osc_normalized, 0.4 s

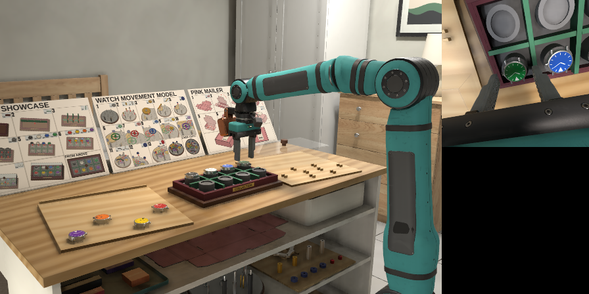R 621 -226 89, 0 0 -100, 42 91 0, 54. Base. Camera 47 1175 485, 42 -88 -23, -90 -43 1

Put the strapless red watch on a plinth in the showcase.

[0.129, 0.517, 0.002, -0.001, 0.002, 0.062, 0.02, 0.000, 0.000, 0.000]
